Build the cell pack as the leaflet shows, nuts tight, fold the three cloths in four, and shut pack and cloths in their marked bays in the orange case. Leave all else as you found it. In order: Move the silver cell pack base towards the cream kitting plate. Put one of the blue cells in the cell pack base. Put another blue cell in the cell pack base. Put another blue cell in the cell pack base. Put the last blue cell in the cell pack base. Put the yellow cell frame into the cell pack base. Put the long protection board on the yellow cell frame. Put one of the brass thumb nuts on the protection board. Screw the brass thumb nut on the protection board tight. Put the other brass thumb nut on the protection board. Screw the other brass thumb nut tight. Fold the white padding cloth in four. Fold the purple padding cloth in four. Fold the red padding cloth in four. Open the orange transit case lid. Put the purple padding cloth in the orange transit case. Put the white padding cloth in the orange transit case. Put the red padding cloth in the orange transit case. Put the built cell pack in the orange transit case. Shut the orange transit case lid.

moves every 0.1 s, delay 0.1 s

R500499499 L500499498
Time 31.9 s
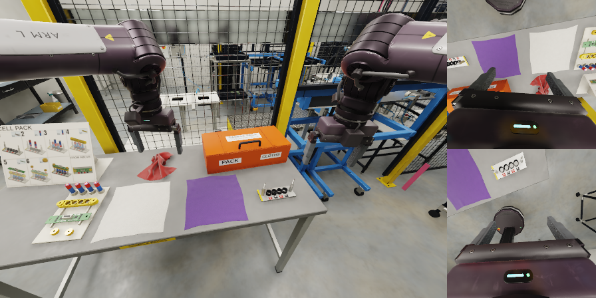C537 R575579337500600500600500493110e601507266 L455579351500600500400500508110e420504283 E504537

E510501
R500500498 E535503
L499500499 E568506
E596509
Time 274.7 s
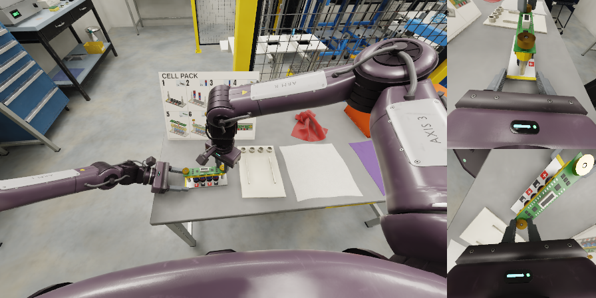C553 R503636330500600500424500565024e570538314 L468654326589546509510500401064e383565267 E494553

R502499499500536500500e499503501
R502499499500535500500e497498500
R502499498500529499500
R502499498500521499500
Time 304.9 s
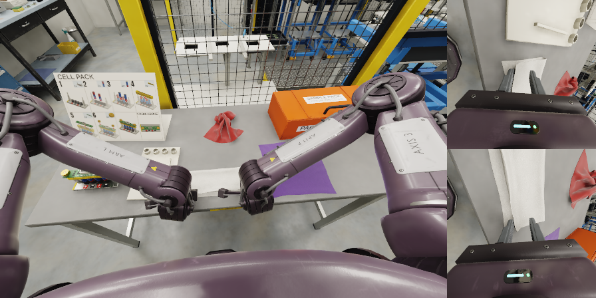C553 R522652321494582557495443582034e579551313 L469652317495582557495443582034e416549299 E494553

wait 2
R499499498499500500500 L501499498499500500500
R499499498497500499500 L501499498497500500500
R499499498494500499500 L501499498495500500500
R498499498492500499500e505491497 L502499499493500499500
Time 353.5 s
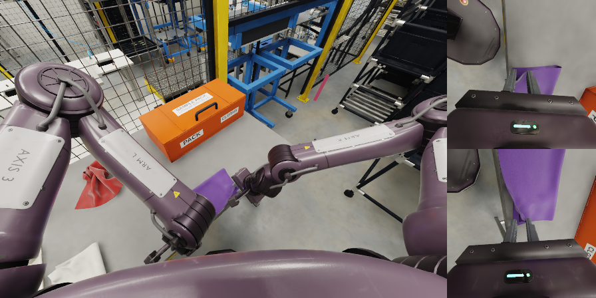C553 R516652318471590533439456566024e602553302 L471652280483596520442473577024e439542305 E494553

R504498493 L504499494496502497500
R504497494499500499500 L504497494496502497500
R503495494498501498500 L503495494496502497500
R500492495496502497500 L501491496496503497500
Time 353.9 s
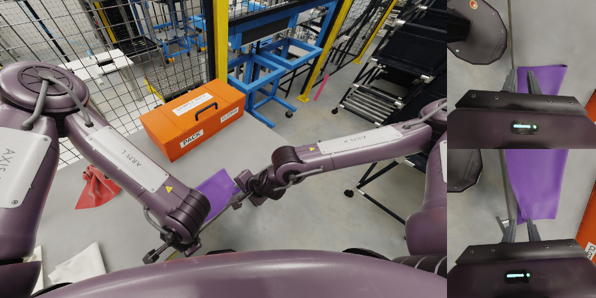C553 R518651316472590532439457566024e604552300 L473651278487598514444481581024e434542304 E494553

R498488496493503495500 L499488497496504497500
R496484497492504494500 L497485498496504497500
R496483497491504493500 L497483499497504497500
R497484497491504493500 L497484499497504498500e480484490
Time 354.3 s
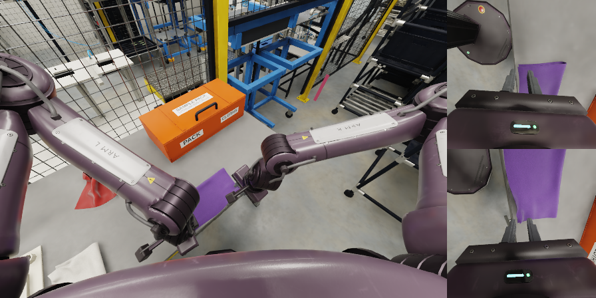C553 R517646314480595524439469573024e599548304 L473646277493599509448488584024e426537301 E494553

R497485497492503494500 L497486499497504498500e483486490
R498489497494502496500 L498489499
R499493499497502498500 L499493499499501499500
R500497499498501499500
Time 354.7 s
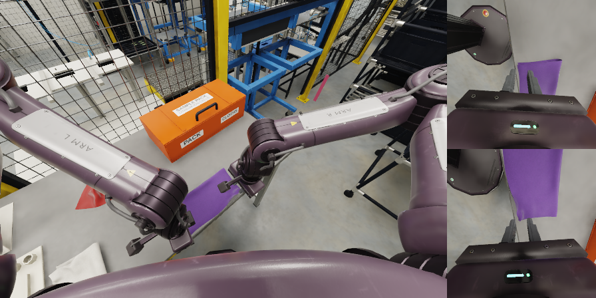C553 R516641313488598514441482579024e593544307 L472641277495600506452492587024e419532298 E494553

R500499499
hold
hold
R498500497500502500500 L498500500500502500500
R495500494500505500505 L496500503500505500504
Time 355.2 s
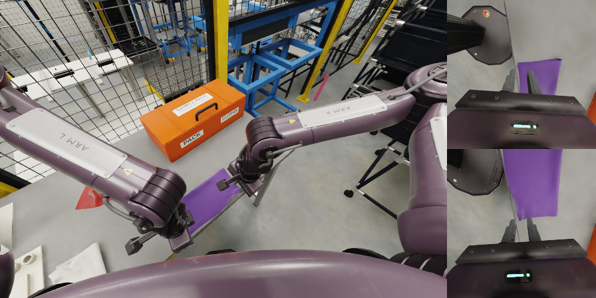C553 R516640313489599513441483579024e592543308 L472640277496600506452493587024e418531297 E494553

R491500491499509500500 L493500506499509500500
R488500488499512500509 L491500509499512499508
R485500485498515500500e477501509 L489500511499515498500e472504485
R483501483498518500504 L487501512500517499512e470511485
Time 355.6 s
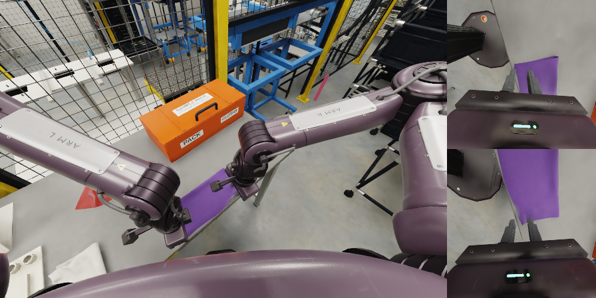C553 R513640310490599513452484586032e587544310 L469641280497600505464494593024e412531294 E494553

R483501483498518500500 L486501512500518499500e469515483
R483500483498518500505 L487501513499518499505e470514482
R484500483497518500500e469495506 L487501513499518499500e478509483
R484501483497518500503e469492504 L488501513500518499503e480506484
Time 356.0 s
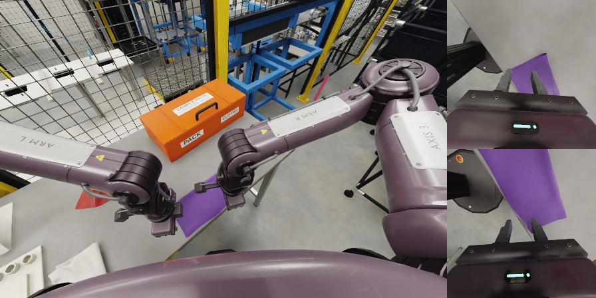C553 R506640303494599512477487596041e575545314 L463641286500600504490496599041e399536287 E494553

R484502483498518500500e472499503 L489501512500518499500e486505487
R484502484498518500500e473502502 L491502511499517499500e490504490
R484504486499518501500e474503501 L495504509500516499500e492508493
R484506487500517501504e476507501 L497506508500516499504e493513495
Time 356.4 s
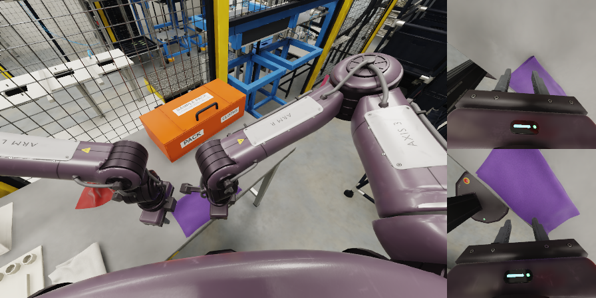C553 R498641296497599510505490599044e562543316 L458642292503600502517497599044e393538281 E494553

R484507488500517501500e475504499 L499507507500515499500e497511499
R484508489500517501500e474499498 L502508506501514499500
R484508489500517501500e477502498 L502508506501514499500
R484508489500516501503e478509497 L502508505501514499504
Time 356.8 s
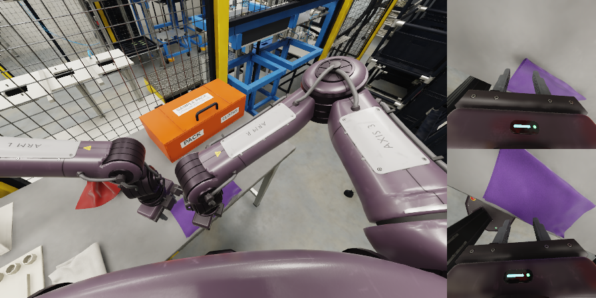C553 R490645291499599510534491594048e547545315 L458646296505600502541496591048e391542280 E494553

R484508489500516501500e480512497 L503507506501514499500
R484508489500517502500e480513496 L502508505501514499500
R483508489500517502500 L502508506501514499500
R484508489500516501503 L502508505501514499500
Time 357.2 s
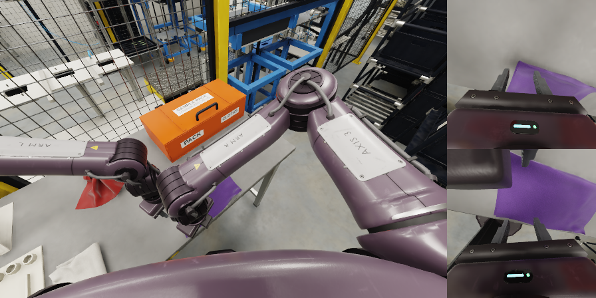C553 R483649287500599510554492584051e540549314 L458649298507600502558495581052e392543281 E494553

R485507490500515501500 L502506505501513499500e500508501
R488506492500513501500 L502506504500511499503e499513500
R492504493500509501500 L502504503500507500500
R496502496501505501500 L501502501501504500500
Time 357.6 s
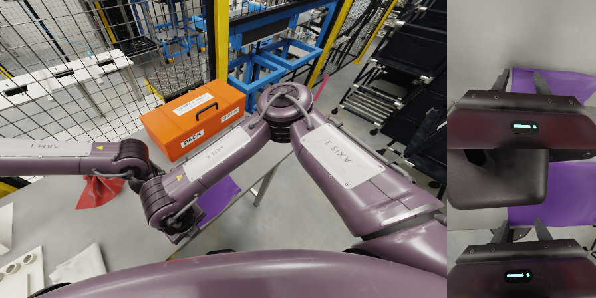C553 R476652283501599510572492569054e532555311 L459652301508600501573493568052e392547281 E494553

R499501498 L502500501501502500500
L501500499500501500500
R501499499500500500500
hold
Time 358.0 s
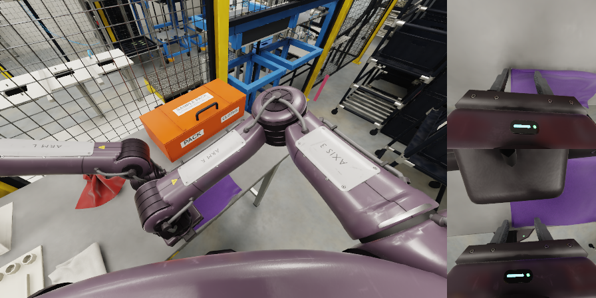C553 R475653282501599511575492565054e530555311 L459653302508600501576493565055e392547282 E494553

hold
R501500499
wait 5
R502499499 L502499500
L503499500
L502499499
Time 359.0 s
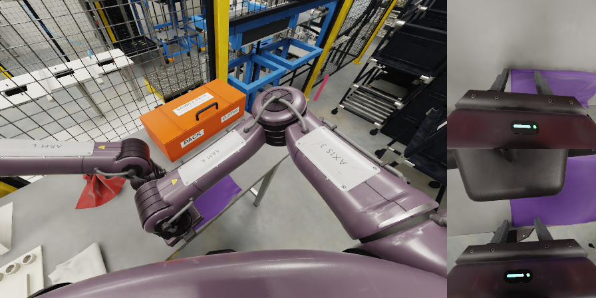C553 R475653282501599511575492565054e531556311 L459653302509600501576493565055e392547282 E494553

hold
hold
R501502500500499500500 L501502499
R501505500500498500500 L501505499
R501506500500498500500 L501506499
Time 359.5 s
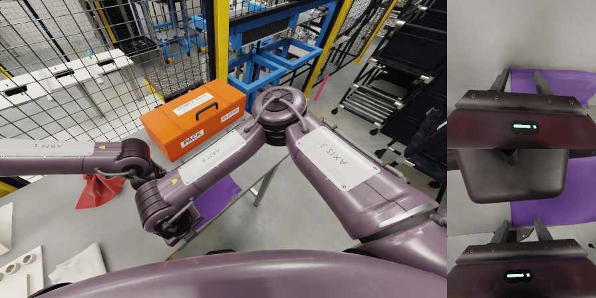C553 R475654282501599511575492566054e531556311 L459654302509600501576493565055e392548282 E494553

R502505500500498500500 L502504500
R504502502 L503502501
R506500503 L505500502
R505499503 L506498503
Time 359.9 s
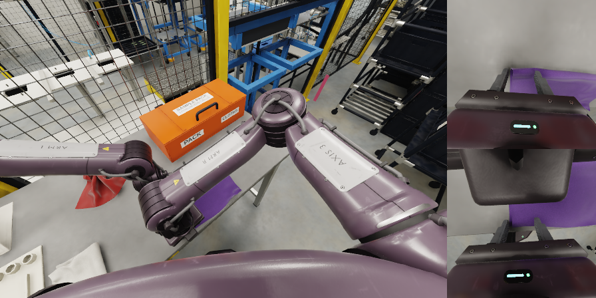C553 R475655283500599511573492568055e531556311 L459655302508600501576493565056e393548283 E494553

R505497503 L505496503
R505495503 L504495503500500500497
R504495502 L504495502
R504497502 L505497502
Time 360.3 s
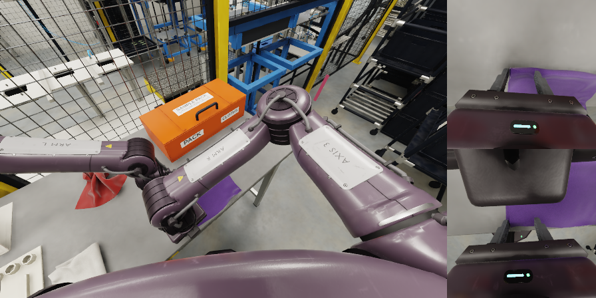C553 R477654284501599511573492568054e533555311 L461654303508600501576493565055e394548284 E494553

R505499502 L506499503
R506500503 L506500503
R505500503 L505500503
R503500501
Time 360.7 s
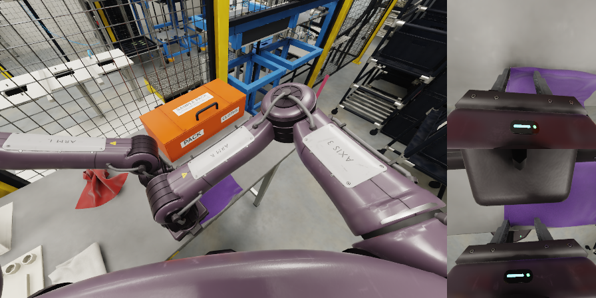C553 R479654286501599511573492568054e535555312 L463654305508600500576493565052e396548286 E494553

L501500499500500500503
R501500499
L501499499
hold
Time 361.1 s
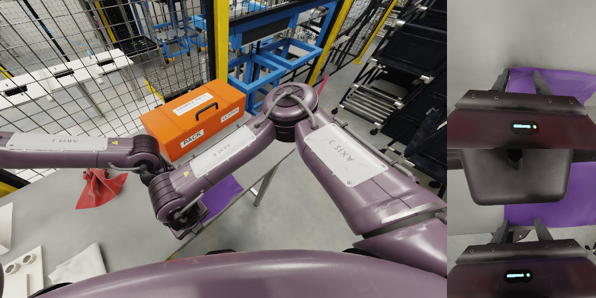C553 R479654286501599511573492568054e536555313 L463654305508600500576493565052e396548286 E494553

hold
L501500499501500500497
hold
L501499499500500500500
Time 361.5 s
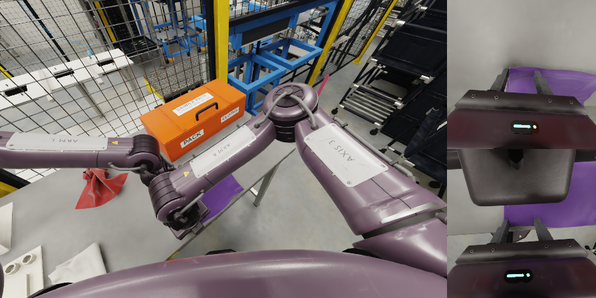C553 R479654286501599511573492568054e536555312 L463654305508600501576493565055e396548286 E494553

hold
hold
hold
R497499496499500499500 L499500498500500499490
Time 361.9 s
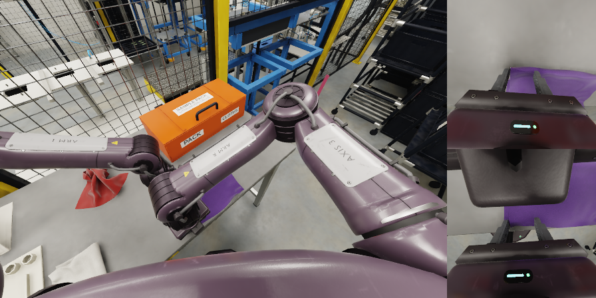C553 R479654286501599511573492568054e536555313 L463654305509600501576493565052e396548286 E494553

R492499494498500498496 L497500497501500497490
R490499493498500498500 L495500496501500497492
R491500493498500498500 L495500496501500497490
R496501496 L496500496501500497490
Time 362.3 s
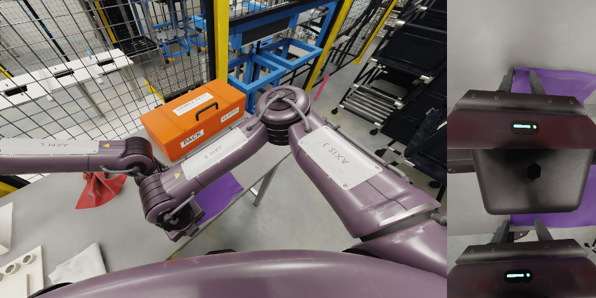C553 R476654284503600508573492568054e532556311 L462654305512599502575490565032e393548283 E494553

R500503499 L497500496501500497500
R502504500 L499501498499500499503
R502503500 L500501499498500502500
R503502501 L501502499497500504500
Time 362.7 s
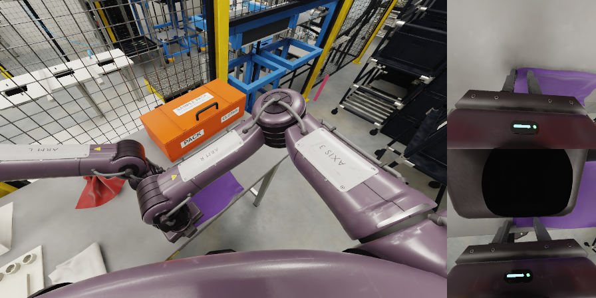C553 R475655284504600507573492568050e531557311 L460655304515599501575488565024e390549279 E494553

R504501502 L502502499497500504500
R506501504
R507501505
R507500505
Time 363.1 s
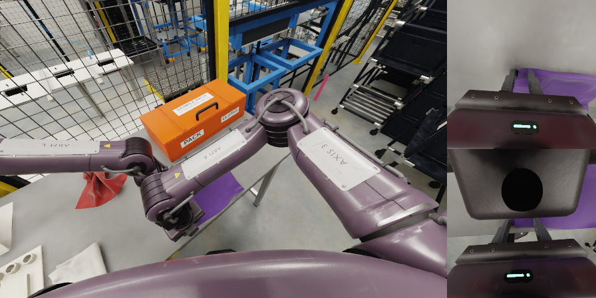C553 R476655285503600507573493568051e533557312 L460655304511599498575493565027e393549283 E494553

R507500504501500499491
R503500501502500499500
R500500499503500498484
R499500498503500497500
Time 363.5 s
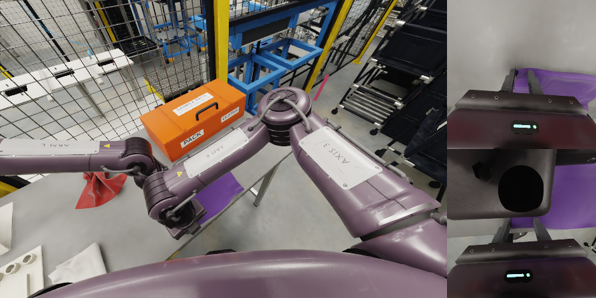C553 R477655286504600508573491568050e533557312 L460655304511599498575493565027e393549283 E494553

R498500497502500498477
R498500497502500498500e488496495
R498500496502500498500e488497495
R499500496500500501500
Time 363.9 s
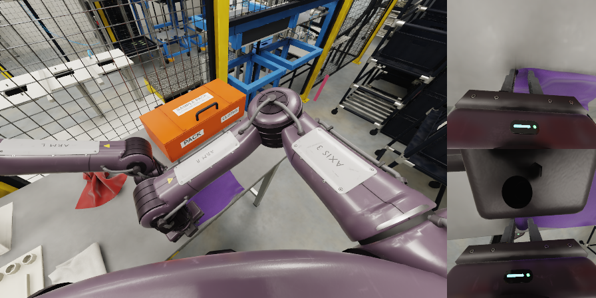C553 R476655285509599512572486568026e527555309 L460655304511599498575493565027e393549283 E494553

R500500497497500504500
R501501499496500504500
R502501499497500504500
R501500499498500503500
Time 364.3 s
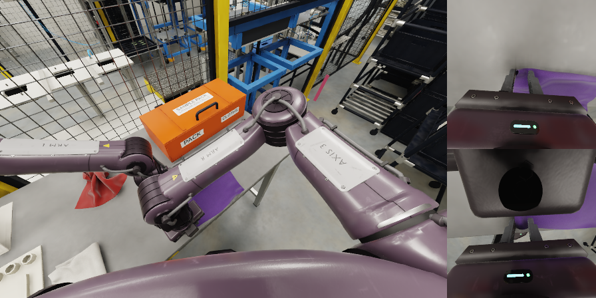C553 R476655284504600507573492568027e531556311 L460655304511599498575493565027e393549283 E494553

hold
hold
R502500499500500500495 L501499500499500501495
R503500500499500501490 L502499501499500502490
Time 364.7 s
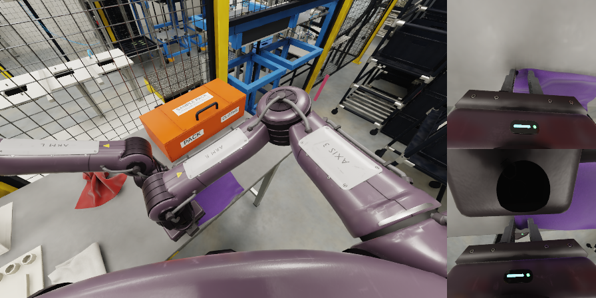C553 R476655284502600506573494568027e533556312 L460655304511599498575493565027e393549283 E494553

R503499501499500502490 L503499501499500502490
R503499501499500502500 L503499500498500502500
R502500500499500501497 L502499500498500502497
R502500500499500501493 L502499501499500502493
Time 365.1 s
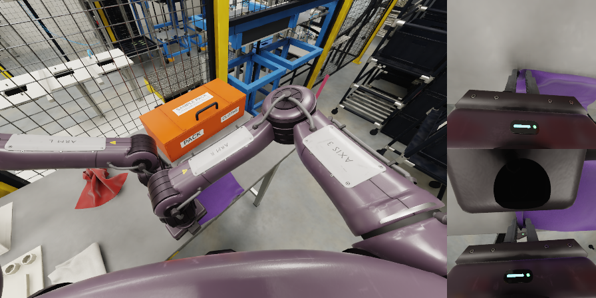C553 R477655285500600505573497568014e536556312 L461655304508600495576497565017e395549285 E494553

R502499500499500501500 L502499501499500502500
R502499501499500501496 L503499500499500501496
R503500501499500501500 L503500501499500501500
R503500501499500501495 L503500501500500501495
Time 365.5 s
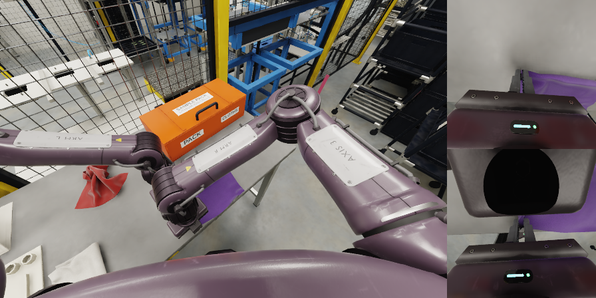C553 R477655286499600503573499568010e538556313 L462655305506600493576500565005e398549288 E494553

R503499501500500500495 L503500501
R503499501 L502500501500500500500
R502500500
hold
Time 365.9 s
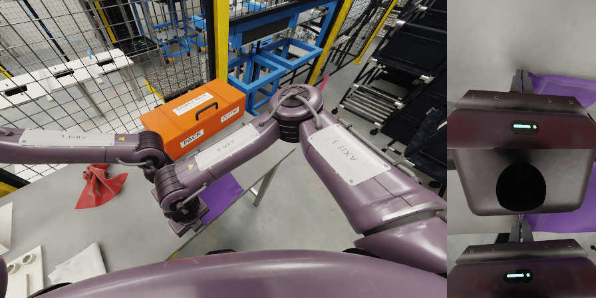C553 R478655286499600503573499568004e539556313 L462655306506600493576500565003e399549288 E494553

R501500499500500500490
hold
hold
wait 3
R503497500500500501500 L503497500
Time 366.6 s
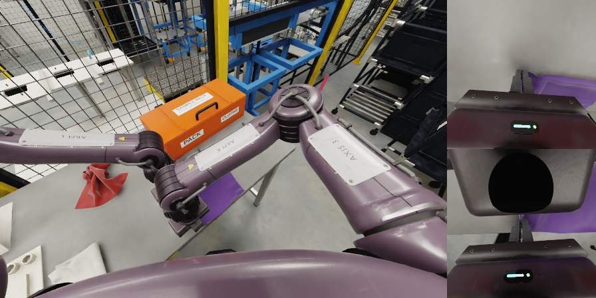C553 R478655286499600503573499568004e539556313 L462655306506600493576500565003e399549288 E494553

R504494502 L505494502
R507490504499500501500 L507490505499500501500e507491506
R509486506499500501500 L509486506
R511483508499500502500 L512483508499500502500
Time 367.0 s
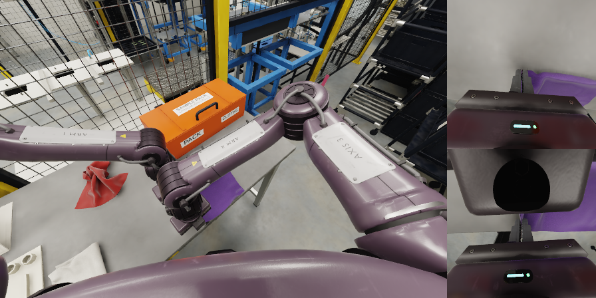C553 R480653287498600502573500568004e542555314 L464653307505600493576501566003e401547289 E494553

R513481509 L513481509499500502500
R513481510499500502500 L514480510499501502500
R514482510 L515481510499500502500
R514482510499500502500 L515482511498500502500
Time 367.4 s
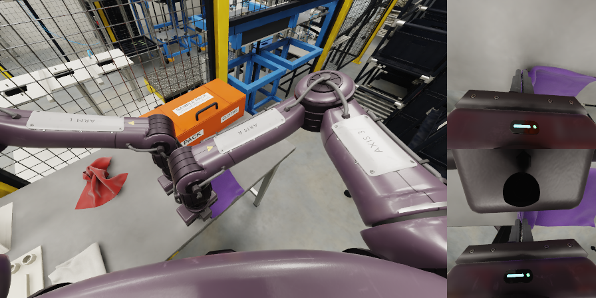C553 R485644292495600501573503568004e554549316 L470644312502600491576504565003e408542294 E494553

R515483511498500502500e527487500 L515483511
R516485512498500502500 L516484512499500502500
R516486512499500502500 L517486512499500502500
R515489511499500502500 L516490511498500502500e525490509
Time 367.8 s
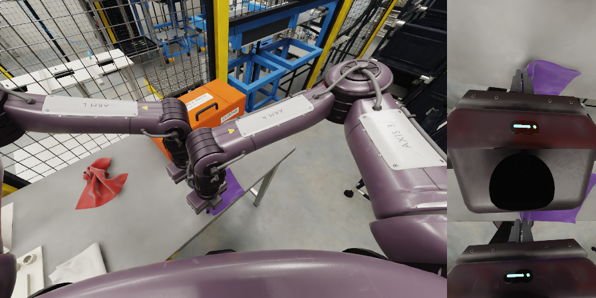C553 R491638297492600499573507568004e563545316 L476638316500599489576507565003e413540297 E494553

R513492510 L515492511e525486507
R510495507499500501500 L511494508499500501500e519491505
R506497503 L506497504e511497503
R502499501
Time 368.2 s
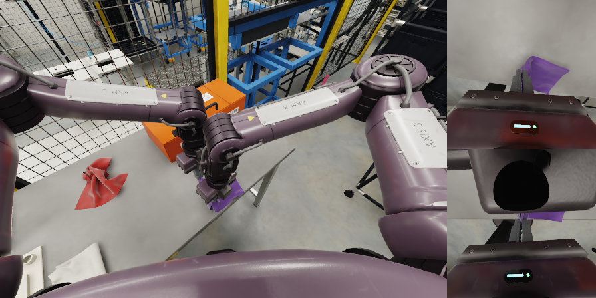C553 R496634302490599497573510568004e573543314 L482634321498599487575510565003e423535300 E494553

hold
L499499499
hold
hold
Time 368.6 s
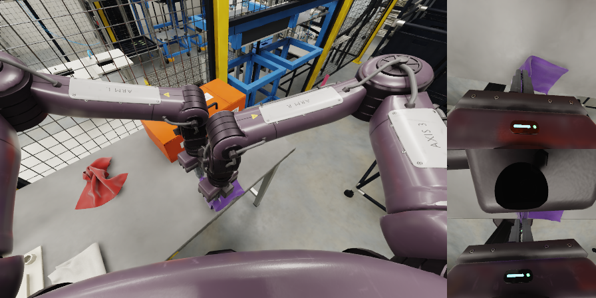C553 R497634302490599497573510568004e573543314 L482634322498599487576510565003e424534300 E494553

hold
R503500500500500501500 L502500500500500501500
R505500502 L505500502
R509501506499500502500 L509501505499500501500
R512503508 L513502508499500501500
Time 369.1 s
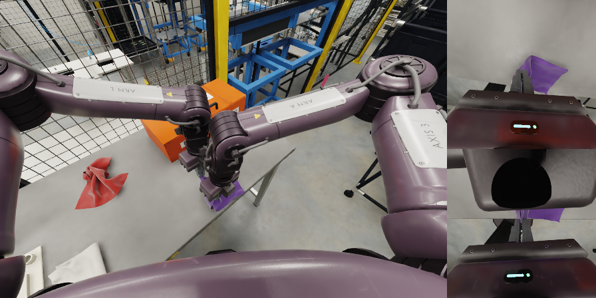C553 R498634303489599497573510568004e575543314 L483634322497599487575511565003e425534300 E494553

R516506510499501502500 L516505510499500502500
R516509512499501503500 L517507511499500502500
R516512512499500502500 L517509512499500502500
R515514511499500502500 L516512512499500502500
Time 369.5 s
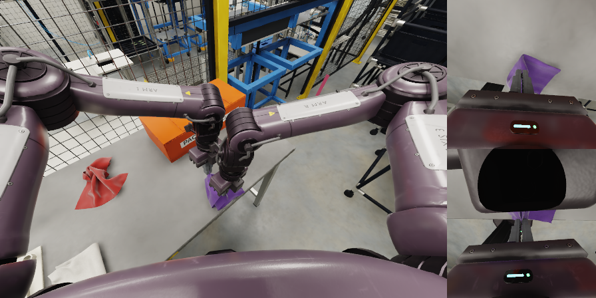C553 R504637307485599495573514567004e584546311 L489636327495599484575514564003e435537303 E494553

R513515510499500502500 L515514511499500501500
R513516510499500502500e513505495 L514515510499500501500
R512516510499500502500 L514516511499500502500e530520502
R511516509 L513517510499500502500e531523500
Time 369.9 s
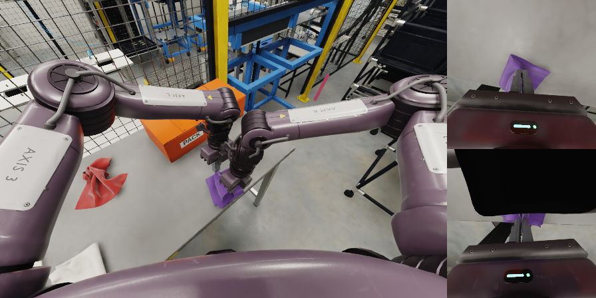C553 R511646313482598493572518567004e592550308 L497644333492598482575518564003e451545305 E494553

R509513507499500501500 L511515508e526521499
R507509505 L509511507500500501500e524518498
R504506502500500501500 L505509503
R501503501 L503505501500500500500
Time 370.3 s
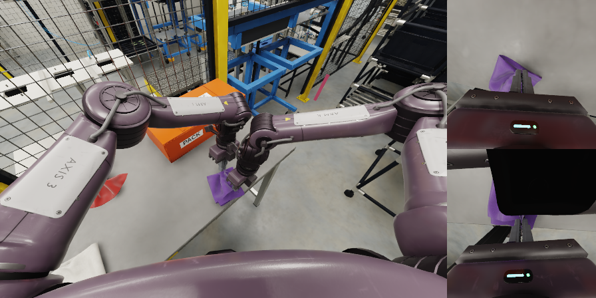C553 R515650316481598492572520567004e593552307 L502649337490598480574520564003e458551304 E494553

L501502500
hold
hold
hold
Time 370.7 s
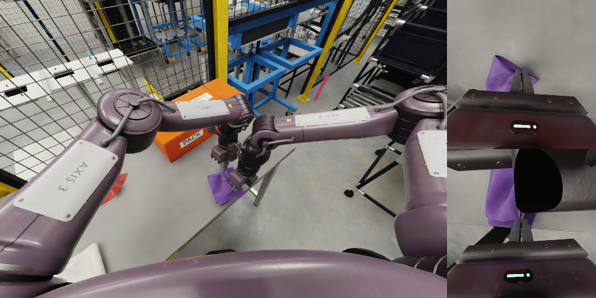C553 R515651317480598492572520567004e594552306 L503651338490598480574521564003e461552304 E494553

hold
hold
R498499498 L497499498
hold
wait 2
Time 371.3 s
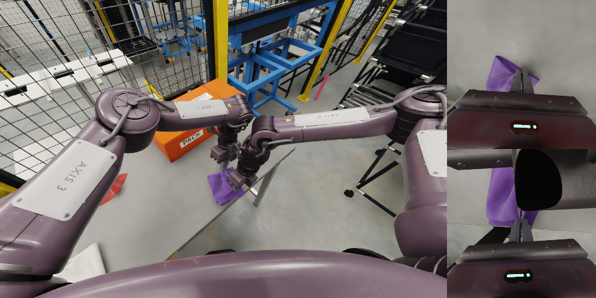C553 R515651317480598492572520567004e594552306 L503651338490598480574520564003e461552304 E494553

R499497498499501499500 L499497498500501500500
R499493497499503499500 L499492497500503499500
R498486495500505498500 L499486496501505498500
R497481493500506498500 L499481495501507497500
R496478491500507497500 L499476494501508496500
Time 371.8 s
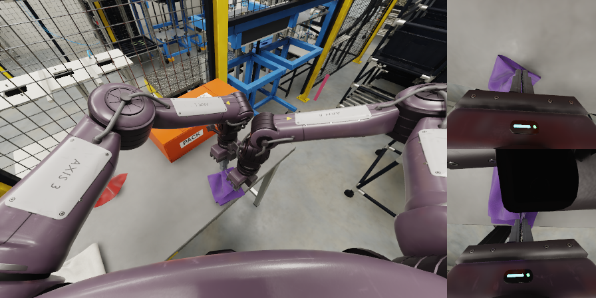C553 R515648316481598492575519563004e594551306 L503648337491598481577519561003e458549304 E494553

R494475491500508496500e492486504 L496475493501509496500e484480500
R489476490500507496500e487486506 L491476491501509496500e482476499
R485478489500506497500e484489507 L486479490501507497500e479479498
R481482489500504498500 L481483490501505497500e473484497
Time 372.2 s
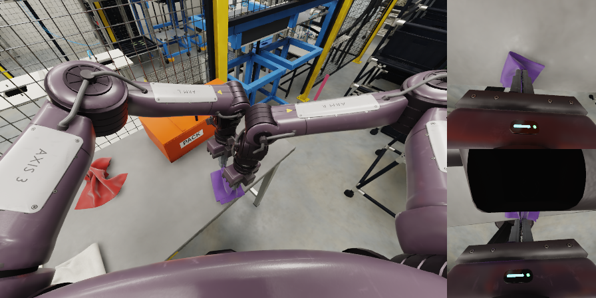C553 R512638312485599495582515555004e591546308 L501638335494599484586513550003e450540304 E494553

R478485489501502498500 L478486489501505497500
R476489489502501497500 L476489488502504497500
R475492488502501497500 L474492488502503497500
R474496487502500498500 L474497488502502497500
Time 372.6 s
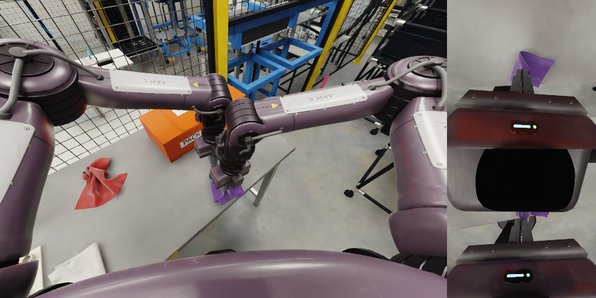C553 R503631308489599497585511552004e581542312 L492631330497599487590508544003e436534302 E494553

R474499487503499498500 L474500488502501497500
R475503488503499497500e462494505 L475504487502501497500
R475507488503498497500e460487502 L476507488503501497500
R477510488503498497500e459491499 L477511489503500497500
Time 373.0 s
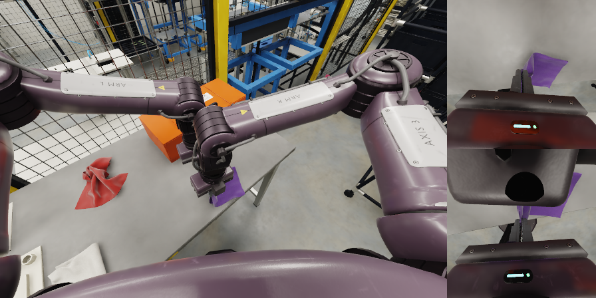C553 R492631303493600500585506552004e565541315 L481631325502599490591502542003e420533298 E494553

R478512489503498497500 L477513489503500497500
R480514490502497497500 L480515490503500497500
R482517490502497498500 L482517491502500498500
R486517492503497498500 L486516492502500498500
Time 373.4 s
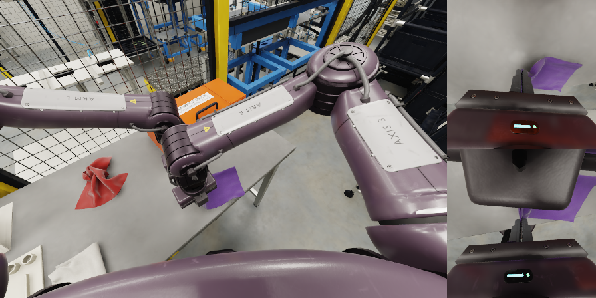C553 R482637299498600504583499556004e548540314 L472637321507600495591496542003e408536293 E494553

R489514493502498498500 L489514494
R493510495501499499500 L493510496501500499500
R496506497501499500500 L497505498
R499503498 L499502498501500500500
